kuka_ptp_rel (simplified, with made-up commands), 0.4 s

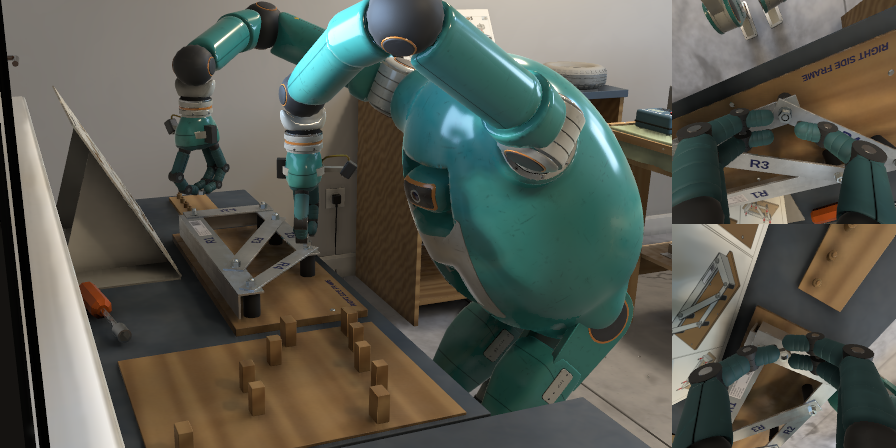R joints 135 79 -101 109 107 -79 -155, 496 -234 83, 0 -1 -100, -87 -50 1, 5, tips 0 -13 129, 12 7 130, -12 12 131. L joints 151 51 -109 121 -66 61 153, 390 39 69, 0 -1 -100, 42 91 -1, 20, tips 0 19 129, 12 -18 131, -12 -18 131. Torso joints 355. Base. Camera 830 1262 504, -36 -88 -30, -93 37 1

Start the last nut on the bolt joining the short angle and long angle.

R: PTP_REL {A1 -0.77, A2 -3.94, A3 1.17, A4 -0.72, A5 -0.35, A6 0.98, A7 -7.60}
R: GRIP(0.0)
R: SET_index({index_x 0.0, index_y -1.0, index_z 0.1})
R: SET_middle({middle_x 0.0, middle_y -1.2, middle_z -0.4})
L: PTP_REL {A1 -0.05, A2 -0.03, A3 -0.02, A4 -0.01, A5 -0.03, A6 -0.04, A7 0.01}
L: GRIP(20.4)
